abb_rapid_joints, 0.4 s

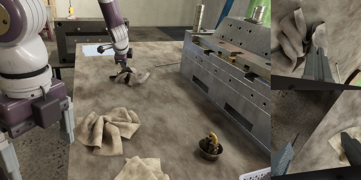R joints -30 23 30 88 0 39 30, 414 16 936, 0 0 -100, 0 100 0, 94. L joints 66 26 56 77 -102 27 57, 155 640 844, -24 54 -80, -34 73 59, 2. Torso joints 714. Camera 675 -127 1198, -45 76 -47, 85 52 4
T_ROB_R: MoveAbsJ [-29.9,23.4,30.0,88.0,0.0,38.7,29.9], vmax, fine, tool0;
T_ROB_R: g_MoveTo 94.0;
T_ROB_L: MoveAbsJ [65.9,26.2,56.2,77.1,-102.3,26.6,56.6], vmax, fine, tool0;
T_ROB_L: g_MoveTo 1.7;
Set_torso [714.2];

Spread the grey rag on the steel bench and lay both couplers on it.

T_ROB_L: MoveAbsJ [79.0,50.1,12.5,90.1,-66.2,11.4,11.1], vmax, fine, tool0;
T_ROB_L: g_MoveTo 0.0;
